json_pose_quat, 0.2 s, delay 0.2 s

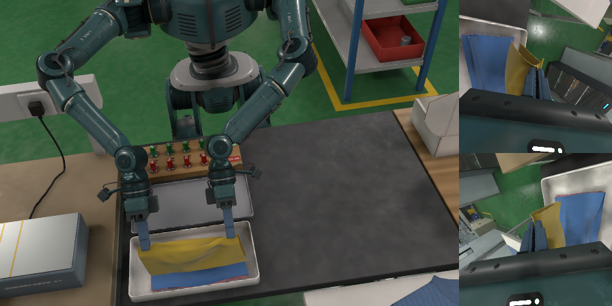R 661 -235 153, 65 1 -76, -76 1 -65, 2. L 663 -30 155, 67 1 -75, 75 -1 67, 3. Base. Camera 1317 -46 1097, -70 4 -72, 13 99 -7
{"right": {"position": [0.661, -0.235, 0.153], "rotation": [0.249, -0.661, 0.665, -0.243], "gripper": 0.002}, "left": {"position": [0.663, -0.030, 0.155], "rotation": [0.249, 0.662, 0.659, 0.255], "gripper": 0.003}, "base": [0.000, 0.000, 0.000]}

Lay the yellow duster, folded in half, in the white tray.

{"right": {"position": [0.678, -0.235, 0.135], "rotation": [0.276, -0.650, 0.655, -0.268], "gripper": 0.000}, "left": {"position": [0.680, -0.031, 0.137], "rotation": [0.276, 0.654, 0.647, 0.278], "gripper": 0.000}}
